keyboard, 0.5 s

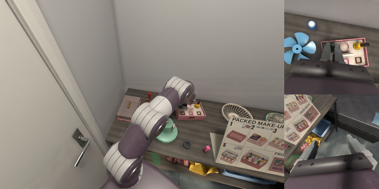R 497 547 -160, 68 65 35, 47 0 -88, 94. L 297 704 609, 13 82 55, 97 1 -25, 13. Base. Head 42 46. Camera 809, 0 72 69, 100 0 0

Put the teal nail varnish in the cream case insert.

L> a1 f9 x13
